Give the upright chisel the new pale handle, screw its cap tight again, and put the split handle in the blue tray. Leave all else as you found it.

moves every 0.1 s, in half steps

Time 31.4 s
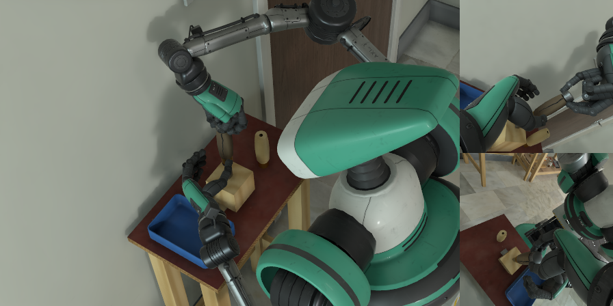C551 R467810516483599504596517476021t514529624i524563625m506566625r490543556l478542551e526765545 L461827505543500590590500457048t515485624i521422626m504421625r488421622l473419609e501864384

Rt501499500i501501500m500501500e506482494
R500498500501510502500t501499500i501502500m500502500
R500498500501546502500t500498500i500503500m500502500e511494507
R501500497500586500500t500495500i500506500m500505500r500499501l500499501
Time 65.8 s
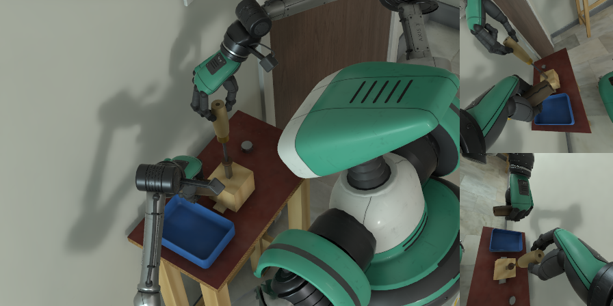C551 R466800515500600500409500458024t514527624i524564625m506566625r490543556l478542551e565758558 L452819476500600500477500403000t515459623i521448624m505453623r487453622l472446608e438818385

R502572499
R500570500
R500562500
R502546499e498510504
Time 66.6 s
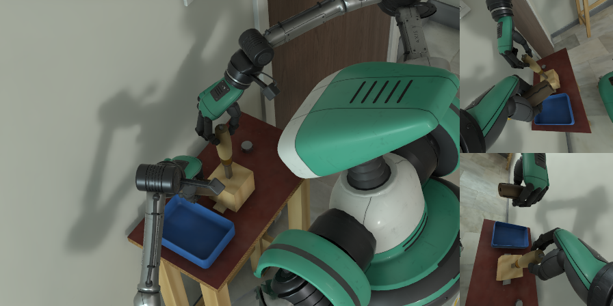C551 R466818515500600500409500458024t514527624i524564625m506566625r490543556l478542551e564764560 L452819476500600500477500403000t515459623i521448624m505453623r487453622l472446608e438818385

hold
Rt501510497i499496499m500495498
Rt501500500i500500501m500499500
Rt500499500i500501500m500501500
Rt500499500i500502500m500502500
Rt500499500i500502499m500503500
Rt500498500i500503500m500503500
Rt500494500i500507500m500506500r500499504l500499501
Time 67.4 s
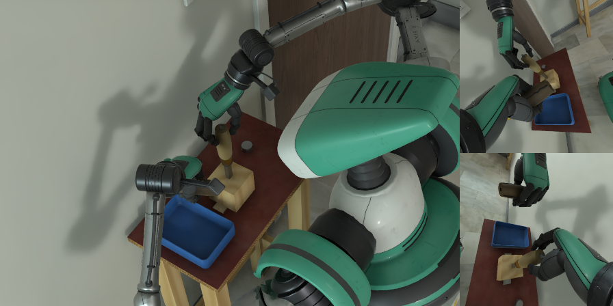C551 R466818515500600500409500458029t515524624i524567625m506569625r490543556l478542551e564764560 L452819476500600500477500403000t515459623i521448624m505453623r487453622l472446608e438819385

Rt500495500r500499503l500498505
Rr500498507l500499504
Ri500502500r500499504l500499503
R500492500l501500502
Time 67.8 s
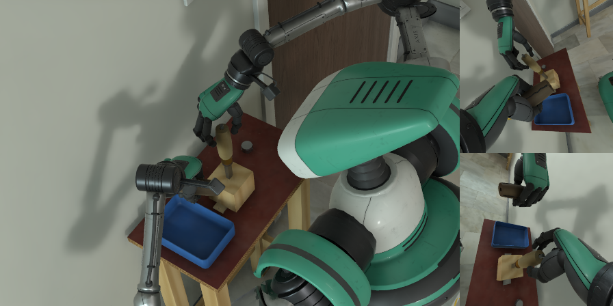C551 R466818515500600500409500458040t514519624i524573625m506574625r490541561l478540555e564764560 L452819476500600500477500403000t515459623i521448624m505453623r487453622l472446608e438818385

R500482500r500500502
R502466503r500500502l500500502
R504448507r500500502l500500502
R507448524502498499500r500500502e514490496
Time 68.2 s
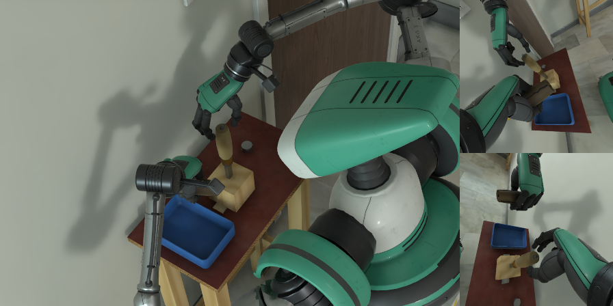C551 R466811516500600500409500458040t514519624i524574625m506574625r490541564l478540558e565763560 L452819476500600500477500403000t515459623i521448624m505453623r487453622l472446608e438819385

R513462548502496496500r500500502l500500502e522498501
R520482572502494496500e526516508
R524494586502492496500e531526512
R527504591503490493500l501500500e525526511
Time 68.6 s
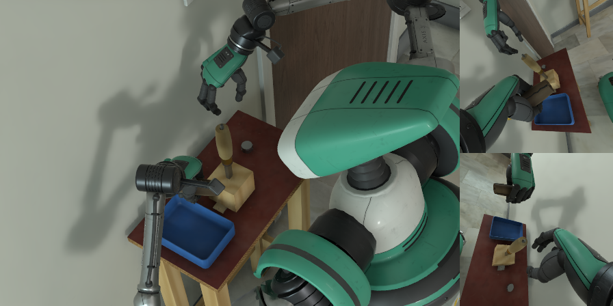C551 R470806530502600502411502454041t514519624i524574625m506574625r490541566l478540559e571765561 L452819476500600500477500403000t515459623i521448624m505453623r487453622l472446608e438819385

R526506589503488493500e521522508
R520522575505486492500
R513546553507482489500
R508568528509480488500
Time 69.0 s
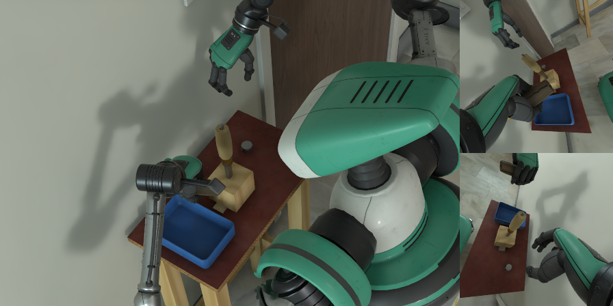C551 R475811546507600505417509445041t514519624i524574625m506574625r490541566l479540559e572770563 L452819476500600500477500403000t515459623i521448624m505453623r487453622l472446608e438818385

R502586511509480488500
R500596504506486491500e480518505
R501600502502492496500e489518505
R501598502
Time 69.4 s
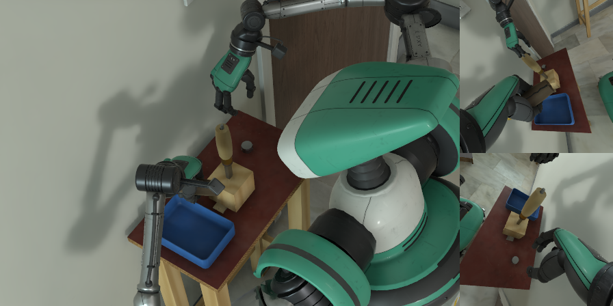C551 R476829548513599511424517437041t514519624i524574625m506574625r490541566l479540559e569774564 L452819476500600500477500403000t515459623i521448624m505453623r487453622l472446608e438819385

R502598503
R502596503
R502594503e489528505
R502576503
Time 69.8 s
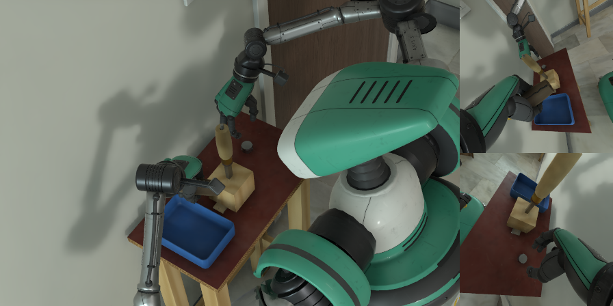C551 R476853549513599511425517437041t514519624i524574625m506574625r490541566l479540559e567781566 L452819476500600500477500403000t515459623i521448624m505453623r487453622l472446608e438819385

R503552501
R503530501
hold
hold
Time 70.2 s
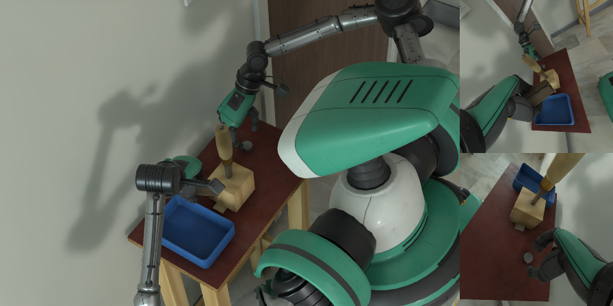C551 R476861550513599511425517437041t514519624i524574625m506574625r490541566l479540559e566784566 L452819476500600500477500403000t515459623i521448624m505453623r487453622l472446608e438818385

hold
hold
hold
R500506500
R497516499
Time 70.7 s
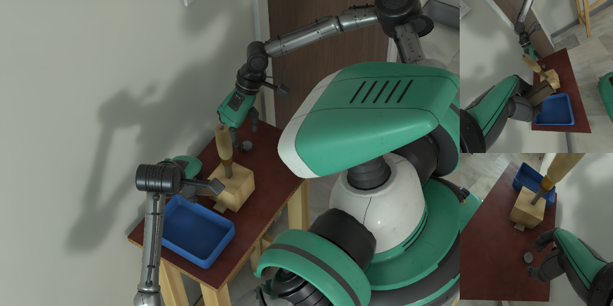C551 R476861550513599511424517437041t514519624i524574625m506574625r490541566l479540559e566784566 L452819476500600500477500403000t515459623i521448624m505453623r487453622l472446608e438818385

R497526499
R498532501
R500532500
R500526500
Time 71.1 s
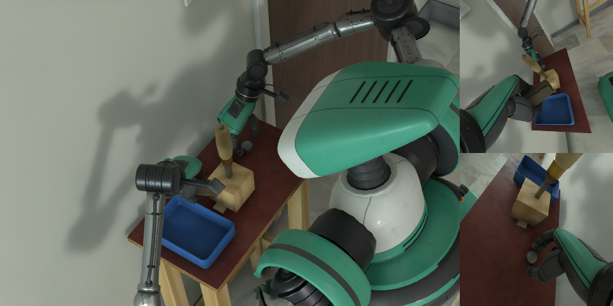C551 R476867550513599511424517437041t514519624i524574625m506574625r490541566l479540559e564787566 L452819476500600500477500403000t515459623i521448624m505453623r487453622l472446608e438818385

R500520500e493500500
R500512500
Ll499501500
R503506501i499502501
Rm501502500
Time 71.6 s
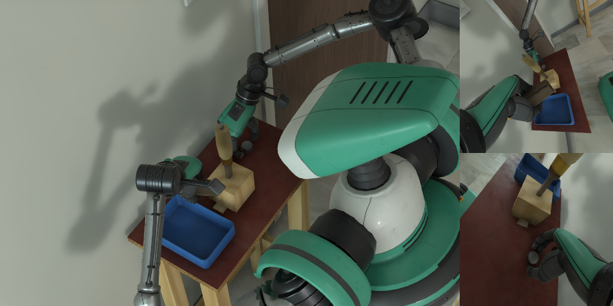C551 R475870549512599511424516437039t514519624i524572625m506573625r490541566l479540559e563787566 L452819476500600500477500403000t515459623i521448624m505453623r487453622l471446608e438819385

Ri499503501
Rt501503500i500499500m501498500 Ll501502500
Rt501509500i500493500m500491500
Rt500512500i500489500m500489500
Rt500511500i500489500m499489500
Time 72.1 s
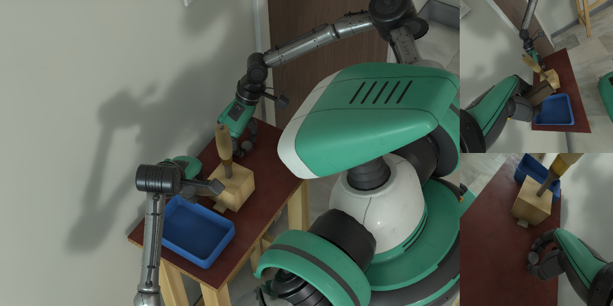C551 R475870549512599511424516437027t515525624i524567625m507567625r490541566l479540559e563787566 L452819475500600500477500403000t515459623i521448624m505453623r487453622l471447609e438819385

Rt500501500i500501500m500501500 Li499509496l501503499
R503506501t501509497i499499499m500500499r500500498l500500499
Rt502518494i499495498m500496497r500500497l500500497
Rt502520493i499493497m499493496
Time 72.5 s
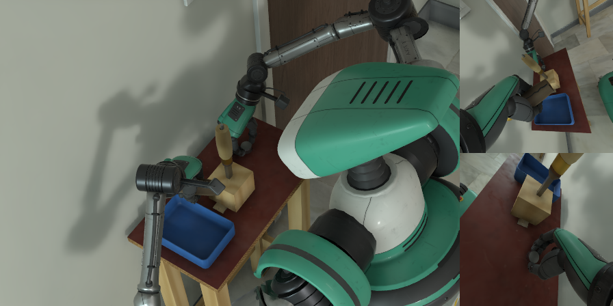C551 R475870550512599511424516437022t515528624i524566625m507565625r490541564l479540558e563787566 L452819476500600500477500403000t515459623i520449624m505453623r487453622l471449608e438819385

R503504501t503521493i499489497m499490496r500500497
R503496501t503520494i498488497r500500497l501501498
R504482500502496499500m500490497l501501498
R508456493502482499500r500500497l500501498
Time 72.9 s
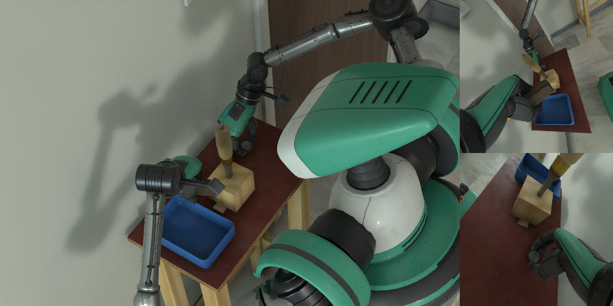C551 R476869550513599511425517436021t515530624i524566625m506564624r490541561l479540555e563787566 L452819476500600500477500403000t515459623i520449624m505453623r487453622l471449608e438819385

R513434487500464500500t502513497i499491498m500494498l500500498
R521420480500442500500t502514496r500501497l500500498
R528414476499426498500t502517495i499489497m500493497l500501498e498476497
R531412474499420498500t502519494m500492497r500501498l500501498e492472495
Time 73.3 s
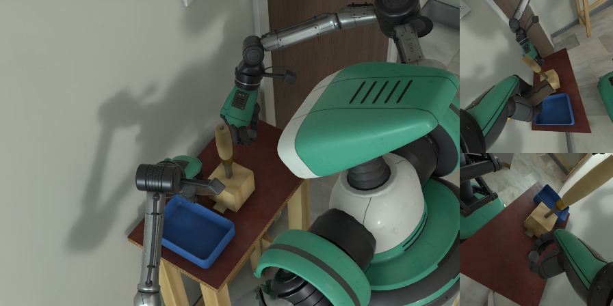C551 R479855547508598515449517416021t515529624i524566625m506564625r490541558l479541553e565783566 L452819476500600500477500403000t515459623i520449624m505453623r487453622l471449608e438819385

R531410474499418498500t503520493i498488496m500491496r499501498e485476495
R530412472499418498500t503521493i498487496m500489496e480474494 Lt499489496i500508497l502502500
R526412473499420498500r499501499e476470491
R512412469499426498500e462468488
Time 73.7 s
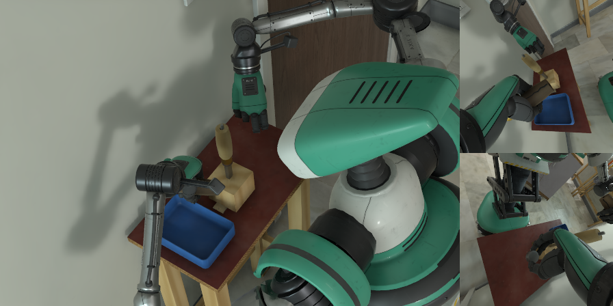C551 R486834541496598517513518402021t515529624i524566625m506564625r490542556l478542551e562778565 L452819476500600500477500403000t515459623i521449624m505453623r487453622l472449609e438819385

R497414464499432498500e448468484
R480418459501440497500e434466477
R463418455501446497500e422462468
R458422453499448498500e421464462
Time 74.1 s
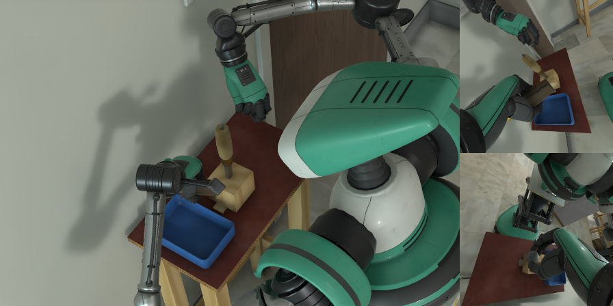C551 R482816532490598514555518419021t515529624i524566625m506564625r490542556l478542551e549770560 L452819476500600500477500403000t515459623i521449624m505453623r487453622l472449609e438819385

R458428453499448498500e425468457
R461448456500446500500e429476456
R462468457500444500500e434484456
R464490461500446500500e442490458
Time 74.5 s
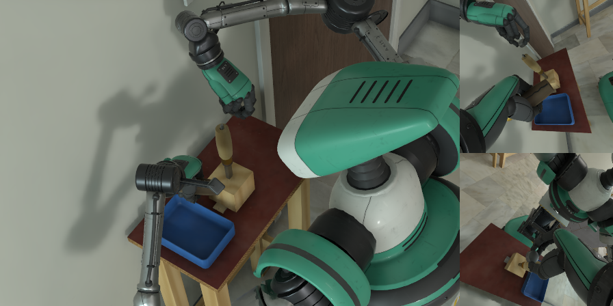C551 R473804522485599508583517447021t515529624i524566625m506564625r490542556l478542551e534765551 L452819476500600500477500403000t515459623i521449624m505453623r487453622l472449609e438818385

R468504463500448500500e456484459
R476504472501460502500e468482466
R485502483501476502500
R496502493500488500500
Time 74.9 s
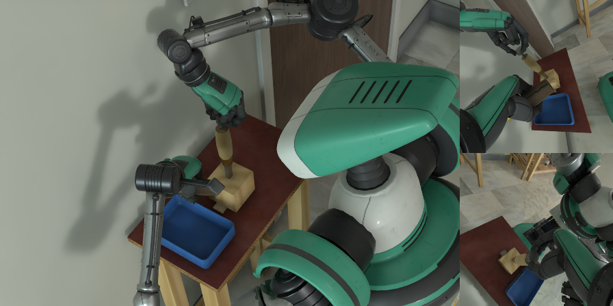C551 R467805516483598504595517474021t515529624i524566625m506564625r490542556l478542551e526762544 L452819476500600500477500403000t515459623i521449624m505453623r487453622l472449609e438818385

hold
R500498500
Li500507497
hold
hold
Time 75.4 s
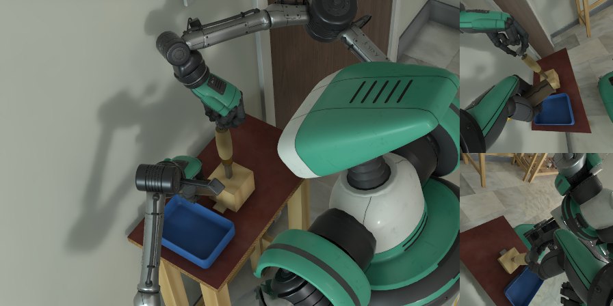C551 R467805516484599504596517476021t515529624i524566625m506564625r490542556l478542551e526763544 L452819476500600500477500403000t515459623i521449624m505453623r487453622l472449609e438818385

hold
Rt504521493i497486496
Li499506498
hold
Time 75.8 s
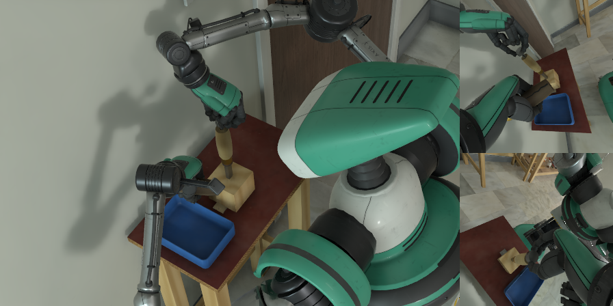C551 R467805516483599504596517476021t516529624i524566625m506563625r490542556l478542551e526763544 L452819476500600500477500403000t515459623i522449624m505453623r487453622l472449609e438818385

hold
R505498492511500514500
R507500484522500529500
R510502485527500533500e532470506
